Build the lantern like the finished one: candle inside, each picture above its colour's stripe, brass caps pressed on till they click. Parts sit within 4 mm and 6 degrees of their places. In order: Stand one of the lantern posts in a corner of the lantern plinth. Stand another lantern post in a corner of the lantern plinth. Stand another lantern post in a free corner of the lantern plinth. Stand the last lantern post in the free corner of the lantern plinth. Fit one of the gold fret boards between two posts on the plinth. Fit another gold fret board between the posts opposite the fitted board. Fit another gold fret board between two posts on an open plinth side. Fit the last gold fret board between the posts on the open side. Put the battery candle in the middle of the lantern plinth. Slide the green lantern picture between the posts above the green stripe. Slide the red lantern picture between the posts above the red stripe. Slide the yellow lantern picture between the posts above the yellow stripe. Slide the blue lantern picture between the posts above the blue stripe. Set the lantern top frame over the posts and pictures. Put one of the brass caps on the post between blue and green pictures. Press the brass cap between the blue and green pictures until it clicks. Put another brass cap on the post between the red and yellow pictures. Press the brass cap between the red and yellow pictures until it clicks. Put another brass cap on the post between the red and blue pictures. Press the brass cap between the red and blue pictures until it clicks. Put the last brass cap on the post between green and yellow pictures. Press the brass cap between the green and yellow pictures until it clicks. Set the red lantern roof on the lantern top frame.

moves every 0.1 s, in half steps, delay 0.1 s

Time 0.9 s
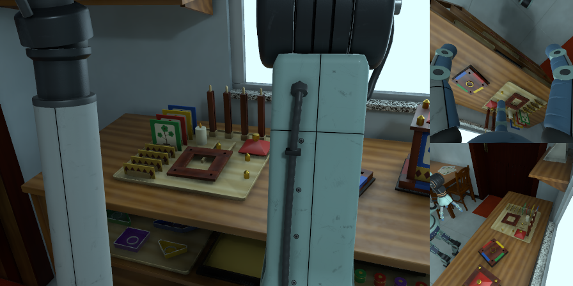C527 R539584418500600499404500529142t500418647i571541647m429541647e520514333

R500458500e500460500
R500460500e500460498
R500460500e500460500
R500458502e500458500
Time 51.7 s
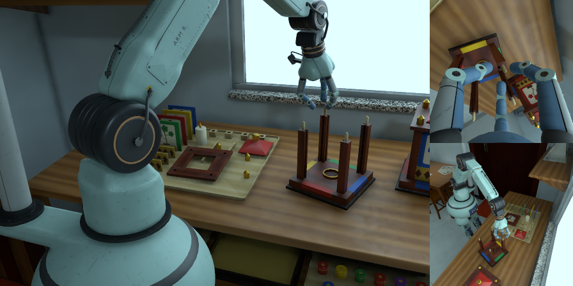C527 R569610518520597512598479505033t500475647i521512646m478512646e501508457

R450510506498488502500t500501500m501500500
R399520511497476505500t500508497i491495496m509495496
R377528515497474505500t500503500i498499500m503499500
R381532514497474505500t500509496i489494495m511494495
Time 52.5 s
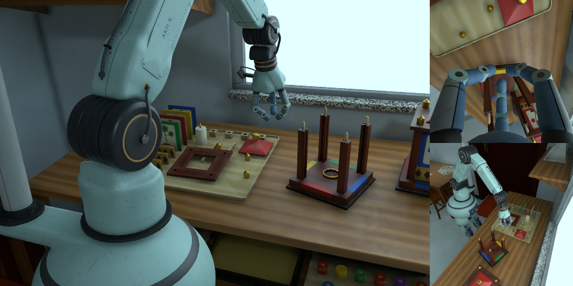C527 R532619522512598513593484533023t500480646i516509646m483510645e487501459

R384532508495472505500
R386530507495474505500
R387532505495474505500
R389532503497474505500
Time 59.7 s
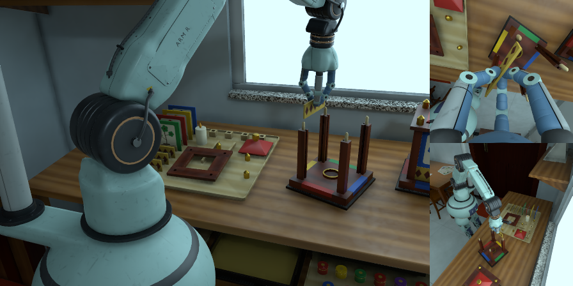C527 R563605508495600502574505433001t500490647i505505646m493505645e504508454

hold
hold
R500502498502498500500
R499506496
R500516498502498500500
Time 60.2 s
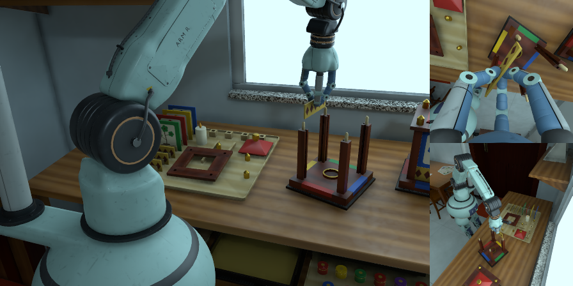C527 R563605508496600503575505434001t500490647i505505646m493505645e504508454

R500524500
R500524500
R500522500
R500518500
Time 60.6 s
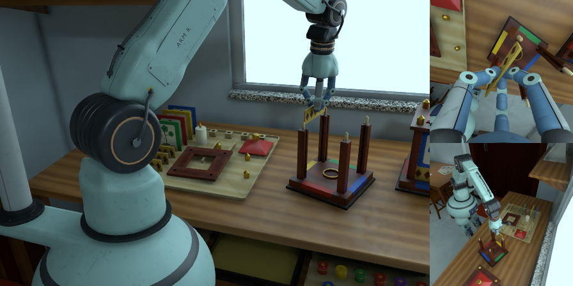C527 R563609508496600503575505435001t500490647i505505646m493505645e505509454

R500512500
R500508500
R500506500
R500504500
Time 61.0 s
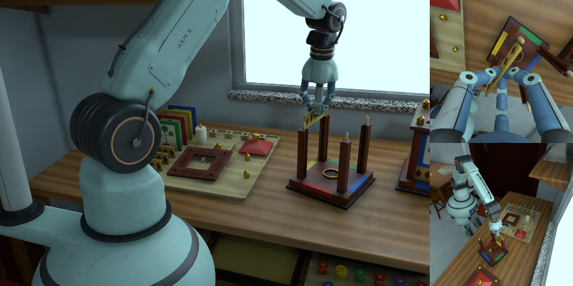C527 R563612508496600503575506435001t500490647i505505646m493505645e505510455

hold
hold
hold
R500528500498500498500
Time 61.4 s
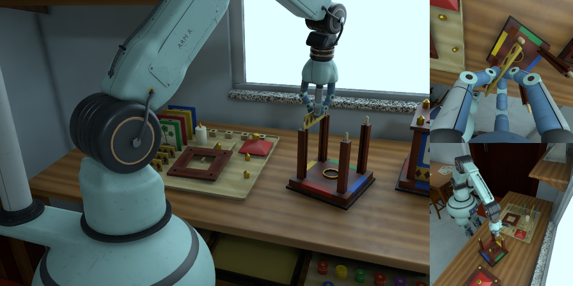C527 R563613508496600503575505435001t500490647i505505646m493505645e505510455

R500558500495500497500
R498574502495500495500
R498580500495500493500
R500582500
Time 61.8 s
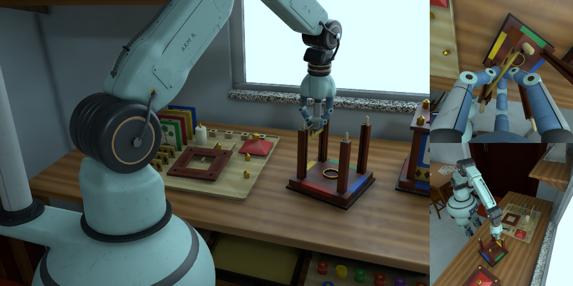C527 R562625508499600500576501434001t500490647i505505646m493505645e507514458

R500582500
R500580500
R500572500
R500554500
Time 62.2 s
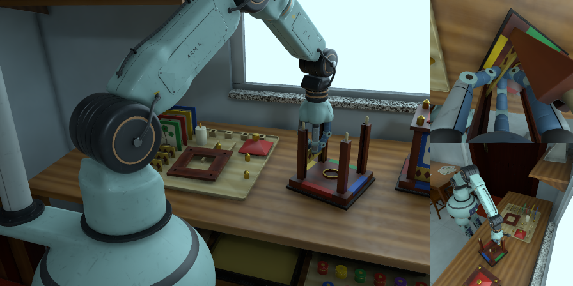C527 R562643507500600499575500434001t500490647i505505646m493505645e511523463

R500534500
R500518500
hold
hold
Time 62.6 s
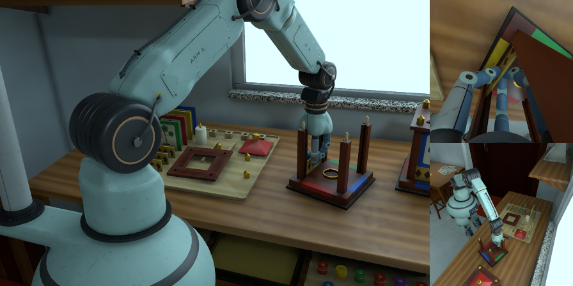C527 R562649507500600499575500434001t500490647i505505646m493505645e513528465

Rt500511495i490492493m510493494
Rt500504498i496497498m504498498
Rt500499500i501501500m499500500
Rt500497500i503501500m497501500
Rt500495500i504502500m496502500
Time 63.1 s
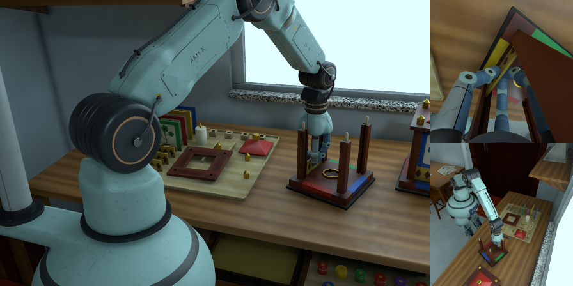C527 R562649507500600500575500434004t500489647i506506646m492506646e513528465

Rt500488499i511505500m491504500
Rt500490499i512505500m491504500
Rt500494500i509503500m493503501
Rt500499500
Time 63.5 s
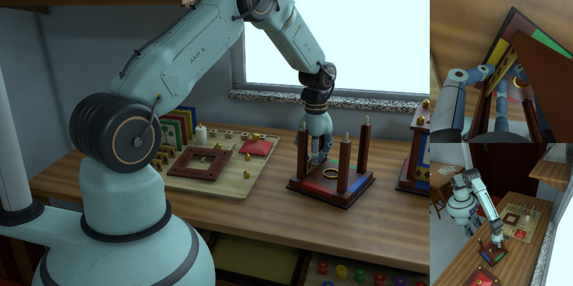C527 R562649507500600499575500434023t500478646i516510646m484510646e513528465

hold
Rm499500500
Rm499500500
R500494500
R500474500
R500448500
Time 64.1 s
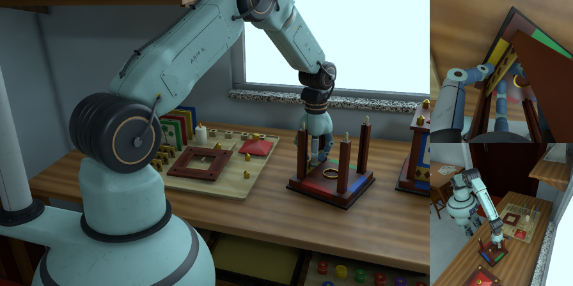C527 R562649507500600499575500434027t500478646i518511646m482511646e513528464

R500418500
R500398500
R500384498
R494382501500498500500
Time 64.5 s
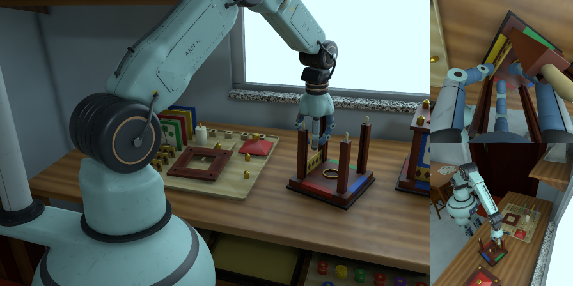C527 R562629507500600500576500434027t500478646i518511646m482511646e507515459

R465408507500486500500
R433440514498470500500
R404482521498458500500
R389516525500452502500
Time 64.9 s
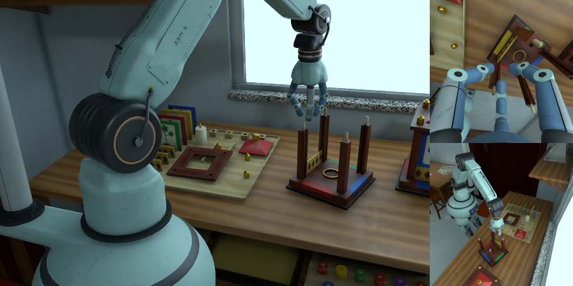C527 R553612509501600500585499447027t500478646i518511646m482511646e497505456

R385532528500450502500
R385536528500450500500
R385536526500448500500
R385534526498448502500
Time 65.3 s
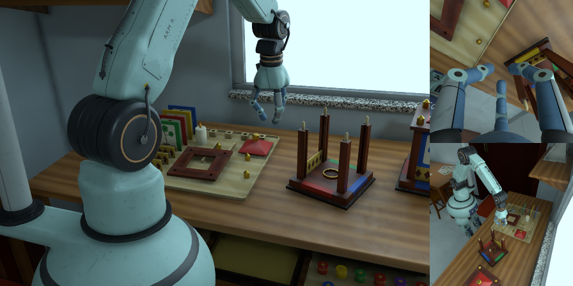C527 R530617514501600500597499477027t500478646i518511646m482511646e489502458

R383534526498450502500
R385534526500450502500
R385536526502448502500
R385536526500450500500
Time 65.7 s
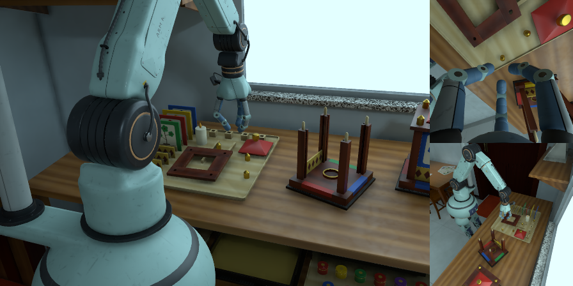C527 R505625520501600499599500516027t500478646i518511646m482511646e479501463

R385534526500450500500
R385534526500450502500
R385534526500450502500
R383534526500448502500
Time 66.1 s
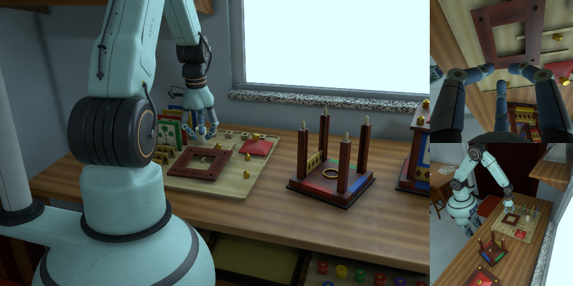C527 R480633525501600500586499552027t500478646i518511646m482511646e468503469

R383534526500448502500
R387534525500450502500
R392534524500454502500
R404534523500460502500
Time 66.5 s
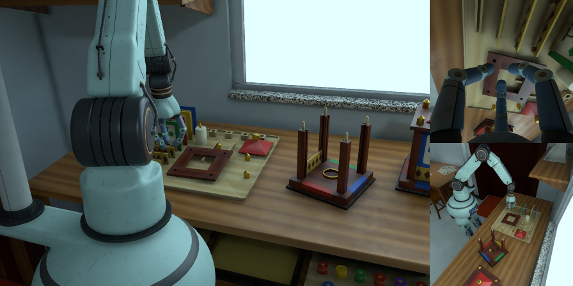C527 R454640530501600500560500580027t500478646i518511646m482511646e455509476

R432532516502470502500
R457530509502480502500
R481518505
R494508501500498500500
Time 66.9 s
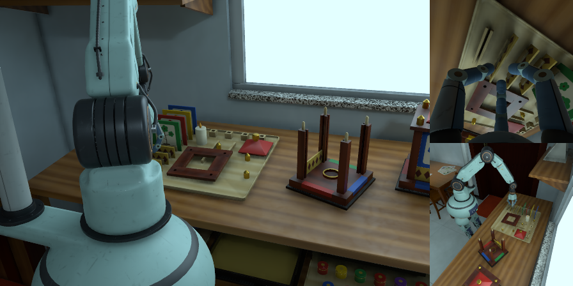C527 R439647534500600500539500592027t500478646i518511646m482511646e447515481

hold
hold
R502504500
R502512500500500502500
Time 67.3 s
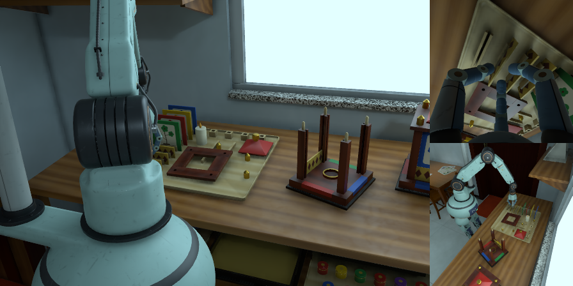C527 R438648534500600500538500592027t500478646i518511646m482511646e446516482

R502524500
R502530500
R500526500
R500518500
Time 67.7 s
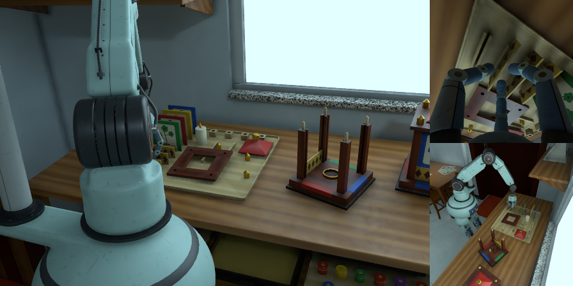C527 R438653534500600500538500593027t500478646i518511646m482511646e446518484

R500510500
hold
R500500500
hold
Rt500505500i497498500m504498500
hold
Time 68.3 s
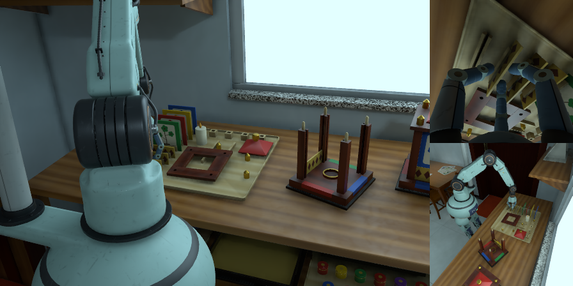C527 R438655534500600500538500592027t500478646i518511646m482511646e446520485

Rt500505500i497498500m504498500
Rt500505500i496498500m504497500
Rt500505500i496498500m504497500
Rt500505500i496498500m504497500
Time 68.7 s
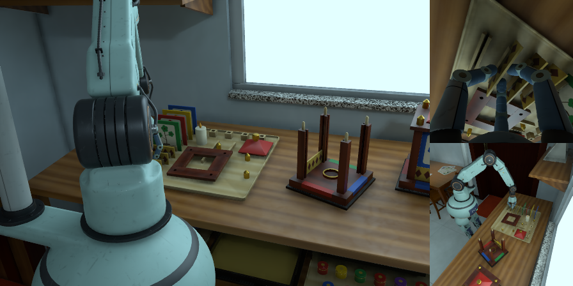C527 R438655534500600500538500592017t500484646i515509646m486508647e446520485

Rt500505500i496497500m505497500
Rt500505500i496497500m505497500
Rt500499500i496497500m505497500
Rt500499500i501500500m506496499
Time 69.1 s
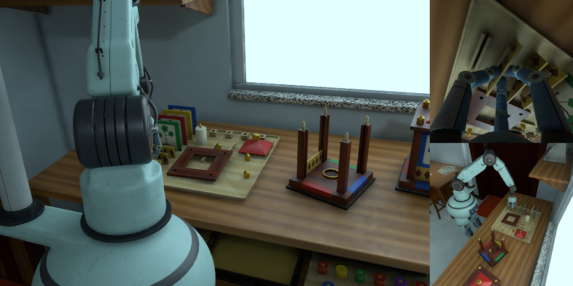C527 R438655534500600500538500592008t500489647i511507647m490507647e446520485

Rt500503499i498498499m503497498
Rt500509497i493495496m507494495
Rt500513494i486492492m513491491
Rt500515492i484490489m516489488
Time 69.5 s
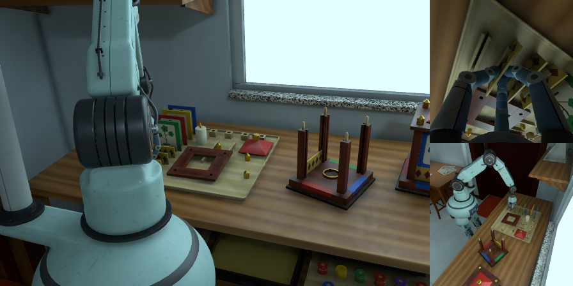C527 R438655534500600500538500592004t500489647i509506647m493506647e446520485

R500496500i487490491
R500476500
R504454497500502500500m514489490
R525440490498510500500m513489490
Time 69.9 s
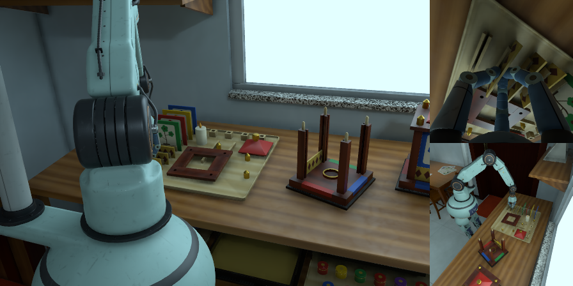C527 R438652534500600500538500592001t500491647i507505645m495505646e447516483

R550436482498518500500
R579442474498528500500
R600452465498536500500
R609458461498542500500
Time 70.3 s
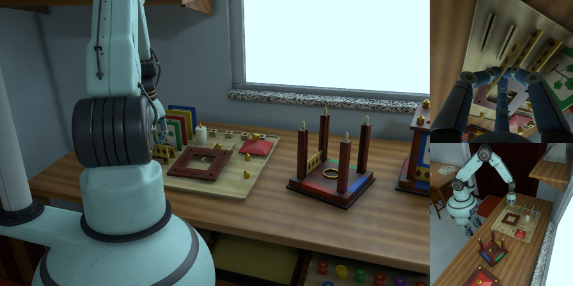C527 R448640530499600500550501587001t500491647i507505645m495505646e453509477

R609460461498542500500
R609460461498540498500t500515492m512488491
R607460461498540498500
R607460461498542500500
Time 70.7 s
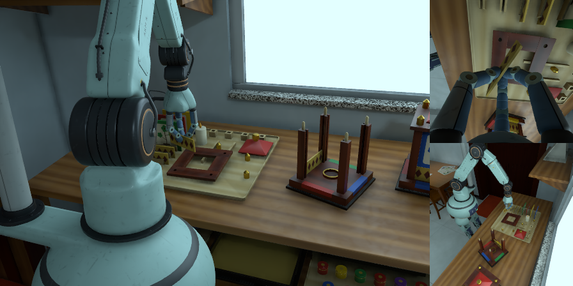C527 R472631522499600499574502567001t500491647i507505645m495505646e465501467

R610460463498542500500
R608460463498540498500
R610460463500540498500
R610460463500540500500
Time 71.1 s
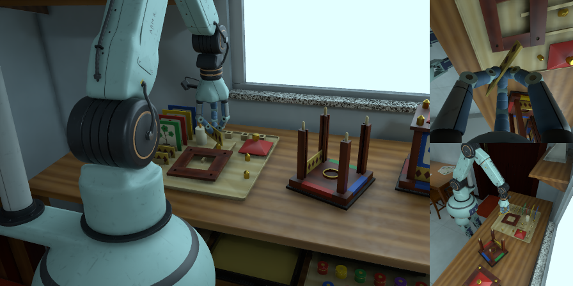C527 R496622514498600499591503541001t500491647i506505645m495505646e474496459

R608462463498542500500i489490492m512488491
R608460465498542500500
R608460465498540500500
R610460465498540500500
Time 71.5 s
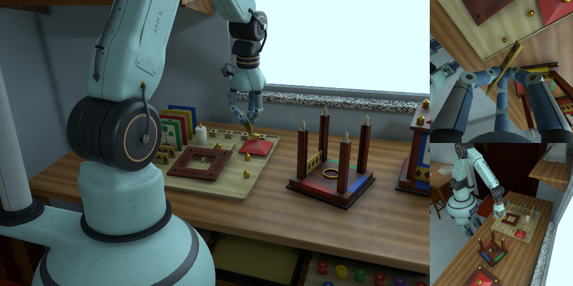C527 R519614506497600500599504511001t500491647i507505645m495505646e483495452

R610460465498540500500
R608460467500540498500
R606462468500542498500
R608460465500542500500t500516491m511487491
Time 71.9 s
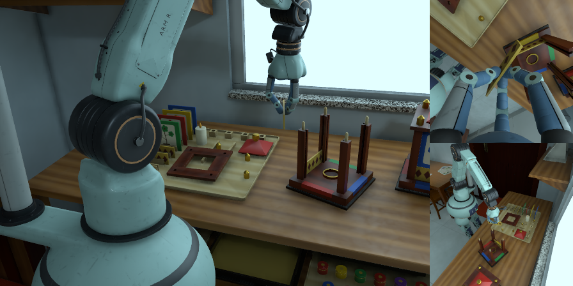C527 R543605499496600500598504481001t500491647i507505645m495505646e492497448

R610462465500540500500
R614468466498542500500
R612480467498542500500t500514493i487491491m515490490
R597508471500536500500
